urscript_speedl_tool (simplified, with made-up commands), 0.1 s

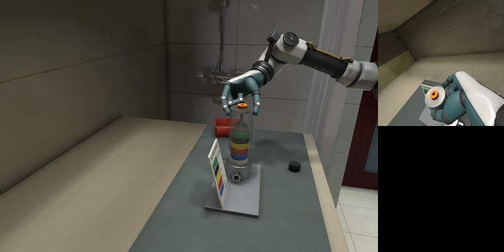R 128 217 653, -6 56 -83, -100 3 8, 34, tips 14 13 124, 14 78 125, 6 45 63, -10 43 56, -22 42 51. Base. Camera 410, 0 37 93, 100 1 0

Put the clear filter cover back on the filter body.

speedl(in_tool([-0.006, 0.010, 0.009, 0.00, 0.00, 0.00]), a=5)
rq_move(206)
set_thumb([0.000, 0.000, 0.000])
set_index([0.000, 0.000, 0.000])
set_middle([0.000, 0.000, 0.000])
set_ring([0.000, 0.000, 0.000])
set_little([0.000, 0.000, 0.000])
set_base([0.000, 0.000, 0.00])
